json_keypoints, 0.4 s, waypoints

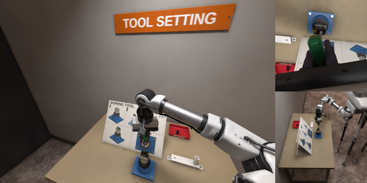R 626 -9 224, 0 0 -100, -9 100 0, 17. Base. Camera 262 5 641, 91 5 -41, 5 -100 0
{"arm": {"points": [626.3, -9.0, 344.3, 628.1, -27.9, 224.3, 624.9, 9.2, 224.2]}, "base": [0.0, 0.0, 0.000]}

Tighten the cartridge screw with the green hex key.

{"arm": {"points": [625.3, -10.3, 342.2, 618.6, -17.8, 222.2, 633.1, -4.1, 222.2]}}
